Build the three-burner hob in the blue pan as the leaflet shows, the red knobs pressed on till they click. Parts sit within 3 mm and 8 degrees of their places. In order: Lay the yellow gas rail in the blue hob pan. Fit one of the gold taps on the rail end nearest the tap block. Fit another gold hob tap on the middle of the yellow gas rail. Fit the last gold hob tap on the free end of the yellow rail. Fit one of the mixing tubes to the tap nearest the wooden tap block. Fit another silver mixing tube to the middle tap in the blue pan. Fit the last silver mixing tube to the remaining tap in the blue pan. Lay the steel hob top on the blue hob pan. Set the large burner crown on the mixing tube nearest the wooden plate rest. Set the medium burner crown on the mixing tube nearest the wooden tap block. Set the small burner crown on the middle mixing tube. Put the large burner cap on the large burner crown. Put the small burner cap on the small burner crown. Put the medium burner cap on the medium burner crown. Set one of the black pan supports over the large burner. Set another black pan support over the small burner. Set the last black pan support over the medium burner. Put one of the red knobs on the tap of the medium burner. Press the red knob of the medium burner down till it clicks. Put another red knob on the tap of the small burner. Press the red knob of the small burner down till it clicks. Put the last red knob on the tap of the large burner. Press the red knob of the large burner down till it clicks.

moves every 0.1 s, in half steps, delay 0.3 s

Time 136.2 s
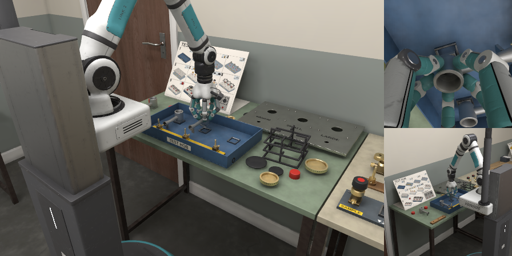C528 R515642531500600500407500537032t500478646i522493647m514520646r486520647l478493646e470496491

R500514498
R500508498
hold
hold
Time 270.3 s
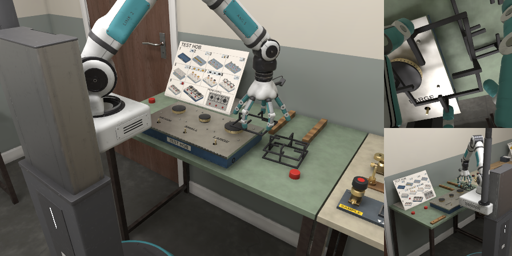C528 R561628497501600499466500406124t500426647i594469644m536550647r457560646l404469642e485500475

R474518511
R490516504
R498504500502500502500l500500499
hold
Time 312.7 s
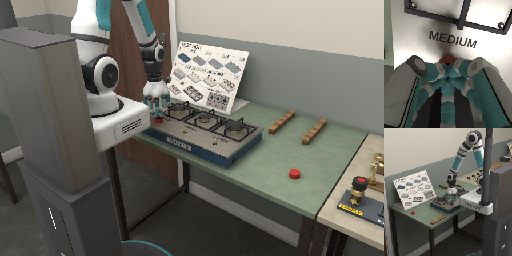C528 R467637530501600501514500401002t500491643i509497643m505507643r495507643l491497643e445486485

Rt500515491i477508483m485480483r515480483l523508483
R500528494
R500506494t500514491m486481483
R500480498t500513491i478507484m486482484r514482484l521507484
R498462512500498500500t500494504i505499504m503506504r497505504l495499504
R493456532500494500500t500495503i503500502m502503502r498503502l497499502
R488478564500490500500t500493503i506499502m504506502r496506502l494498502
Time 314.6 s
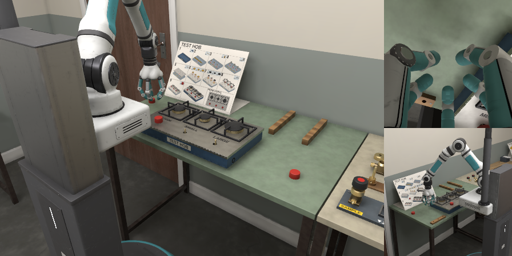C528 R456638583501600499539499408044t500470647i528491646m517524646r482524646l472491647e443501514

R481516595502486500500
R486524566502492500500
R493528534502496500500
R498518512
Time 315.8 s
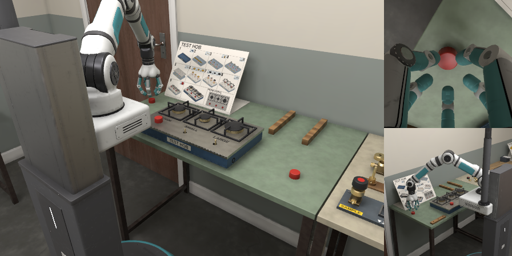C528 R449647617500600500553500415044t500470647i528491646m517524646r482524646l472491647e441524534

R500526498502500500500
R500524498
R500522496
R500514496
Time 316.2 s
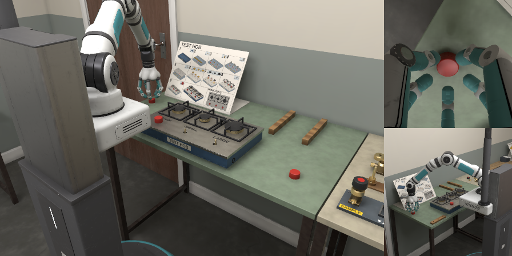C528 R449651617500600499553499415044t500470647i528491646m517524646r482524646l472491647e441527536

hold
hold
Rt500502500i499501500m499499500r501499500l502501500
Rt500505500i496502500m497496500r503496500l506502500
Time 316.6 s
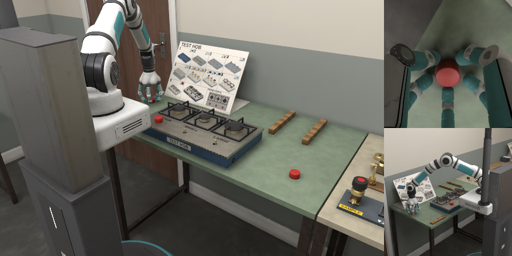C528 R449656617500600500553500415044t500470647i528491646m517524646r482524646l472491647e441529538

Rt500505500
Rt500505500i495501500m497496500r503496500l506502499
Rt500505500i495501500m497496500r503496500l506502499
Rt500505500i495501500m497496500r503496500l505502500
Rt500501499i499500499m499499499r501499499l502501499
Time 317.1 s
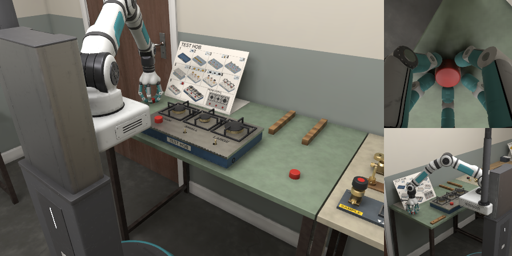C528 R449656617500600500553500415037t500474647i526492647m515521646r484521647l476492647e441529538

Rt500507496i491503495m494492495r506492495l510503495
Rt500513493i483506490m489485490r511485490l518506489
Rt500516491i478507487m486481487r513481487l522507486
Rt500515492i479507488r513482488
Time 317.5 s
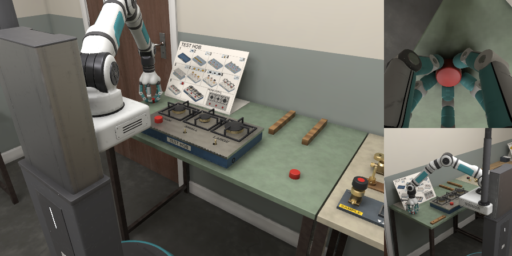C528 R449656617500600500553500415032t500477647i523492647m514520647r486519647l478493647e441529537

Rr513483488
Rl520507488
hold
hold
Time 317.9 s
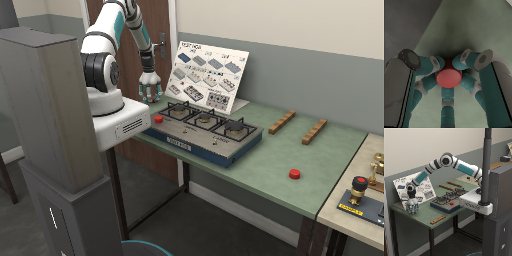C528 R449656617500600500553500415029t500479646i522493646m513519646r487518646l480493646e441529538

R502470498
R502446494
R507436480500504500500
R515444460500508500500
R526456435500514500500
R535466413500518500500
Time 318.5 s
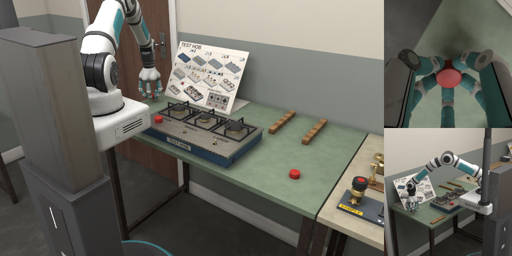C528 R450649617500600500553500415029t500479646i522493646m513519646r487518646l480494646e441526536

R537470405500520500500
R537470403498520500500
R537470403498520500500
R537472403498522500500
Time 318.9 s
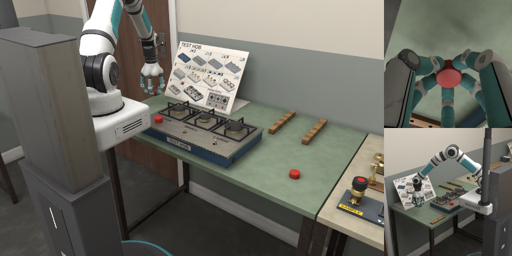C528 R456640602500600501543501410029t500479646i522493646m513519646r487518646l480494646e443513526

R537472403498522500500
R537472403498520500500
R537470403500520500500i480506489m487480487r514484488
R537470405500520500500
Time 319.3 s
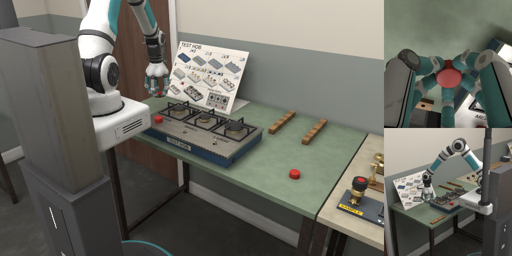C528 R464635581500600500528500404029t500479646i522493646m513519646r487518646l480494646e446501513

R537470403498520500500
R537472403498520500500
R537472405498520500500
R539472405498520500500
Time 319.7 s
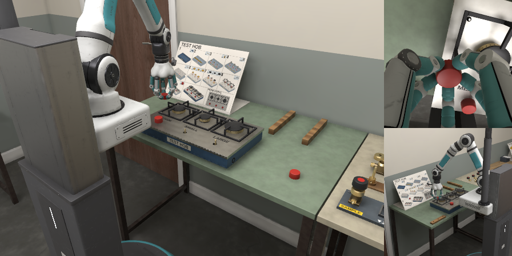C528 R472628561500600501513501401029t500479646i522493646m514519646r487518646l480494646e447492497

R539472403498522498500
R537472403498522498500
R537470403500520500500
R537472403500520500500
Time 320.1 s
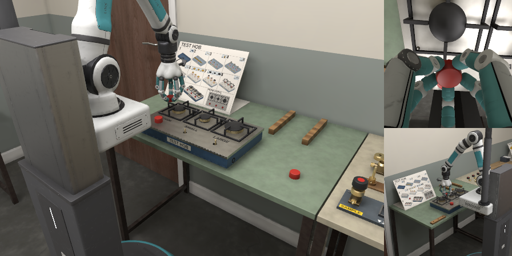C528 R481623540500600500497500400029t500479646i522493646m514519646r487518646l480494646e446486482

R537474405498520500500
R537478413498518500500
R528500435498514500500
R517526461498508498500
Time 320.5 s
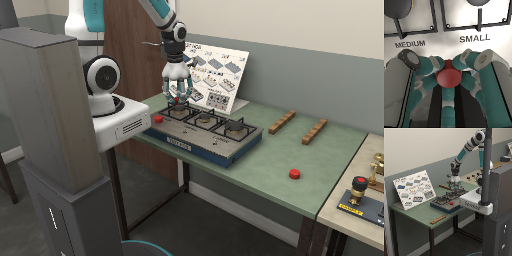C528 R489617519500600501481501402029t500479646i522493646m514519646r487518646l480494646e440482468

R509544482
R504546494
R502530498i480508489m485481487
R500510498
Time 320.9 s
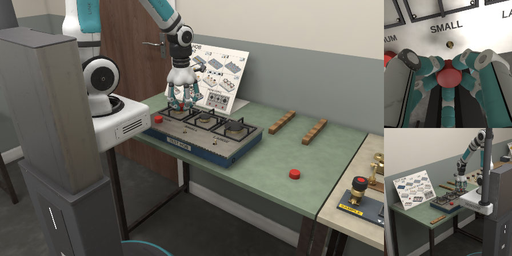C528 R493618507500600501473501404029t500479646i522493646m514519646r487518646l480494646e438482463

R498498498500500500500
hold
R500502500
R502518500
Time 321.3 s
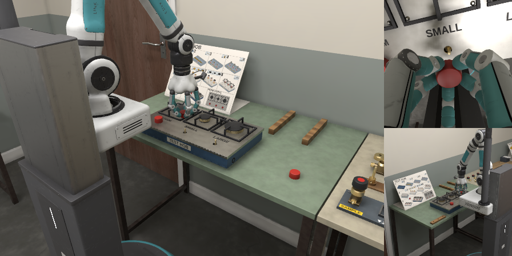C528 R494624507500600500473500404029t500479646i522493646m514519646r487518646l480494646e443483467

R502536498
R502544498
R502542498
R500532498
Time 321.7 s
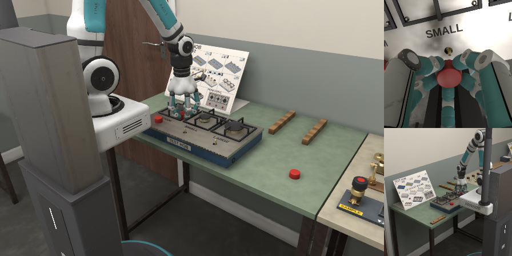C528 R494627507500600500473500404029t500479646i522493646m513519646r487518646l480494646e444483468

R500522498
R500518498
R500518498
R500516498
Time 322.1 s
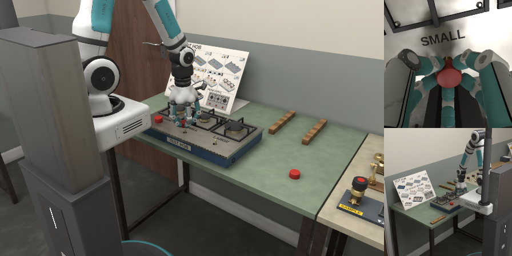C528 R494635507500600500473500404029t500479646i522493646m513519646r487518646l480494646e452485474

R500514498
R500508498
hold
Rt500514493m486480486
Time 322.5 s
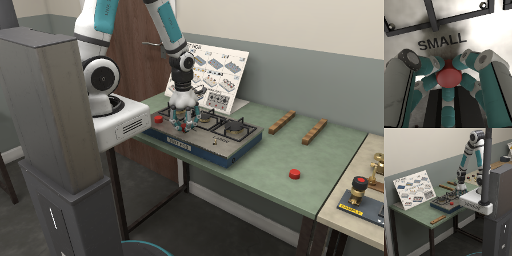C528 R494639507500600500473500404029t500479646i522493646m513519646r487518646l480494646e456487477

hold
R500500498t500510495i485506492m489485490r510487492l515505492
Rt500504499i495502498m496495498r504495498l505502498
Rt500499500i501500500m500501500r500501500l499500500
hold
Rt500499499m500500499r500501499
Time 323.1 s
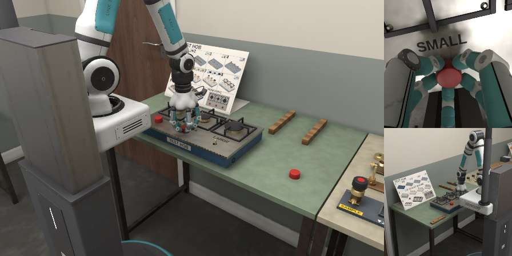C528 R494640507500600500473500404029t500479646i522493646m514519646r487518646l480493646e457487478

Ri500500499m500500499l500500499
Rt500497500i502499500m502502500r499502500l498499500
Rt500493500i506498500m504505500r496505500l493498500
Ri507498500r496506500l492498500
Ri504499500m502503500r497503500l495498500
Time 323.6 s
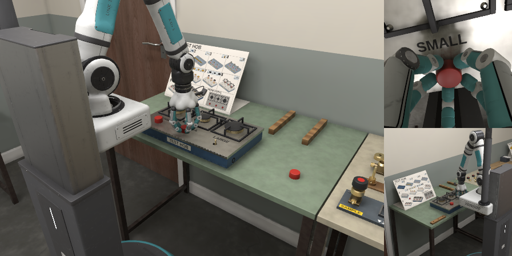C528 R494640507500600500473500404033t500476646i524493646m515521646r486520646l478493646e457487478

Rt500498501r499501501
Ri500500501
hold
hold
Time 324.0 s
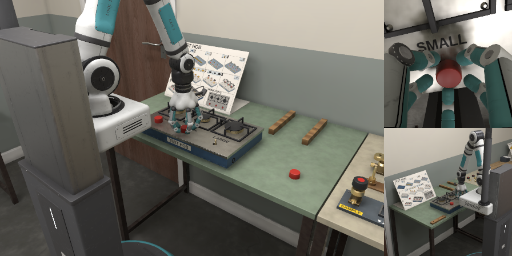C528 R494640507500600500473500404045t500470646i530491646m518525646r482525646l471491646e457487478

hold
R500490498
R500482498t500502500i498500500m500499501r501499500l500500501
R498480496t500506500i494501500m497496501r503496500l504502501
R498480496t500509500i491503500m495493500r505493500l507503500
R500484496t500510500i490503500m494491500r507491500l510504500
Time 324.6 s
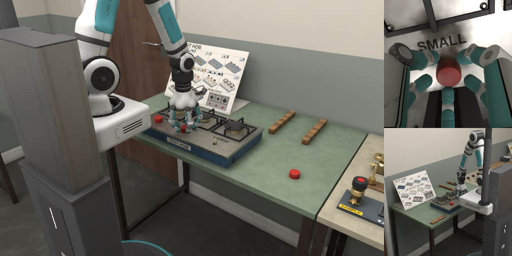C528 R494639507500600500473500404046t500469647i530491647m518525646r482525647l471490646e456487478

R502488498t500511500i489504500m493491500r507490500l511503500
Rt500506500i494502500m496495500r503495500l506502500
Rt500505499i494502499m496495499r503496499l506502499
Rt500504498i494502497m496495497r504495497l506502497
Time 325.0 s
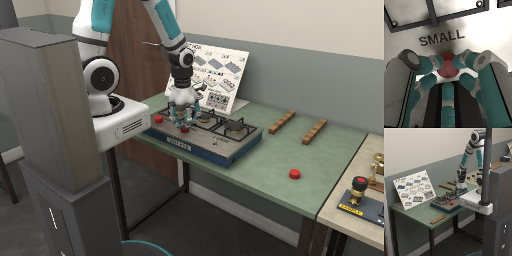C528 R494635506500600500473500404028t500479647i521493647m513518647r487517647l478493647e453485475

Rt500509496i487504493m492489493r509489493l513504493
Rt500499500i499500500m500499500r501500500l501500500
Rt500503498i494502497m496495497r503496497l505502497
Rt500498502i503499502m502502502r498503502l497499502
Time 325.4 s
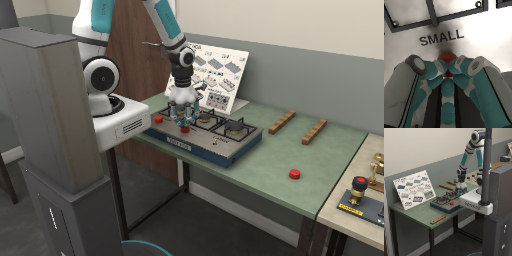C528 R494635506500600500473500404011t500487646i512496646m508511646r492511645l487496645e452485474

Rt500501500i498501499m499498499r501499499l501501499
R500506498
R500514498t500499500i502499501m501501501r499501501l499500501
R500520498
R498522498
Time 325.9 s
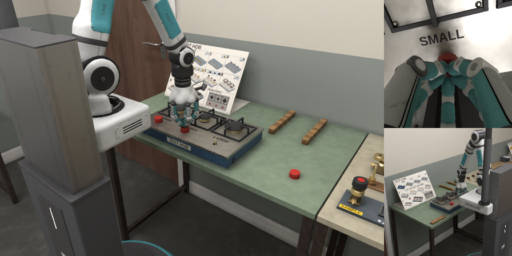C528 R494635506500600500473500404009t500487646i511496646m507510645r493510645l488496645e452485474

R498532498t500498502i503499502r499502502l498499502
R500538498t500497502i504499502m502502502r498502502
Rt500500501i499500499m499498499r501499499l502500499
R500540496t500504498i493502496m496494496r504494496l507502496
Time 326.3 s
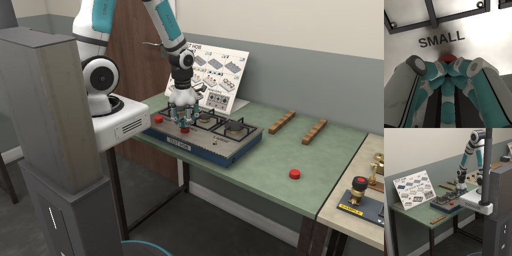C528 R494637506501600500473500404009t500488645i511497645m507510645r493510645l488496645e454486476

Rt500507496i488504493m493489493r507490493l512503493
Rt500508496i485504492m491487492r509488492l514504492
R496534494t500511493i480506487m488483487r512484487l519506487
Rt500513492i478506484m487481485r513482485l521507485
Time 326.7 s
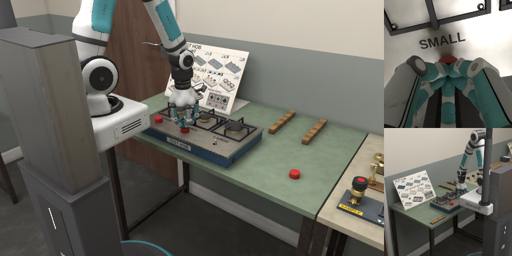C528 R494637507501600501473501404005t500490643i510498643m506509643r494509643l490497643e455486476

Ri479506485
Rm488482486l520507486
Rt500512493i480506486r513484486
hold
hold
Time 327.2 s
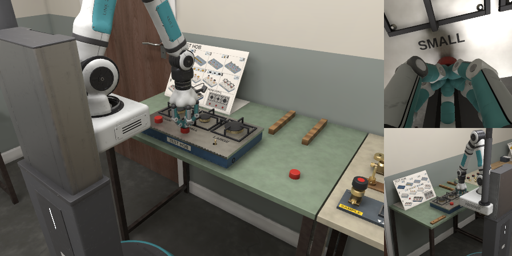C528 R495638507501600501473501404001t500492642i507498642m504508642r494507642l491497642e455486476

hold
Rr512484487
Ri481506486m489483487
Rl519506487
R496520496t500511493
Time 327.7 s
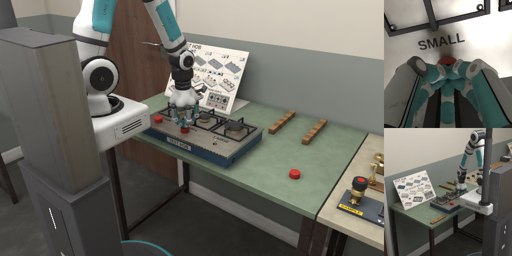C528 R495638507501600501473501404001t500492642i508498642m504508642r495506642l491497642e455486476

R496496496
R502472492498502502500t500511493i481506487r512485487
R516456489500504500500t500511493i482506487m490484487r512486487l518507487
R537462475500508500500t500509494i485505489m491487489r509488489l515506489
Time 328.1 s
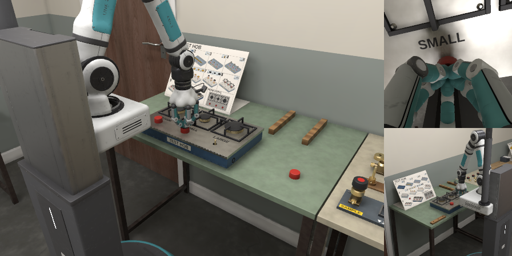C528 R494637507501600500473501404002t500491643i508498643m504508643r494506643l491497643e455486476

R561486460500512500500t500497499i498500496m499498496r501500497l502501496
R582504453500516500500t500484503i514495502m509512502r492513503l486496502
R588510449500518500500t500481504i520494504m512516504r488517504l481495504
R588512447498516500500i517495504m511514504
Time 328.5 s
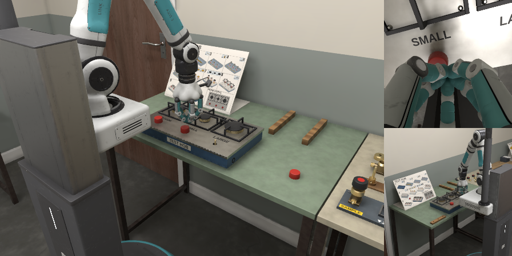C528 R500630503500600500469500405003t500490643i508498643m505508643r494507643l491496643e450484471

R588512445498516500500t500493501i510497502
R588514445500518498500
R588514447500518498500m501501500
R588512447498516498500
